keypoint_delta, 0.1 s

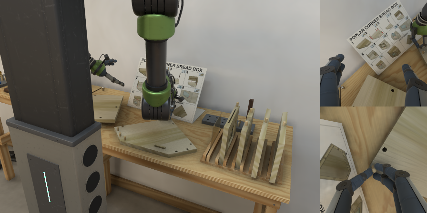R 61 626 1248, 0 100 0, -56 0 -83, 0, tips 0 -10 145, 12 10 147, -12 5 145. L -211 422 1320, 67 40 63, 39 54 -75, 126, tips 0 75 145, 12 -74 147, -12 -74 147. Base. Camera 654, 1 42 91, 100 -2 0

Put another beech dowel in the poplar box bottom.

R499502500503501504498501496t500498500i500502500m500502500 L500500500 B500500500
